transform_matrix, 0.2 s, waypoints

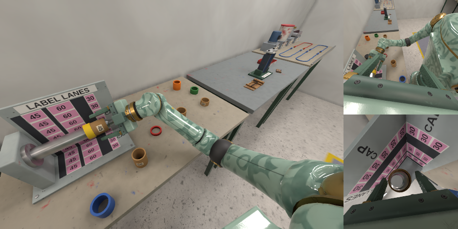R 545 88 119, 18 93 -33, -63 -15 -76, 76. L 329 170 366, 11 -85 -52, -98 0 -21, 110. Base. Camera 180 -33 449, 67 -29 -68, -40 -92 0
right matrix: 0.756 -0.630 0.180 0.545 -0.344 -0.147 0.927 0.088 -0.557 -0.763 -0.328 0.119; gripper: 0.076
left matrix: -0.181 -0.977 0.110 0.329 -0.530 0.003 -0.848 0.170 0.828 -0.212 -0.519 0.366; gripper: 0.110
base: 0.000 0.000 0.000

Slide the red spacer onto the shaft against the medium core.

right matrix: 0.777 -0.608 0.164 0.543 -0.355 -0.208 0.912 0.070 -0.520 -0.766 -0.377 0.125
left matrix: -0.182 -0.977 0.110 0.329 -0.531 0.003 -0.848 0.170 0.828 -0.213 -0.519 0.366
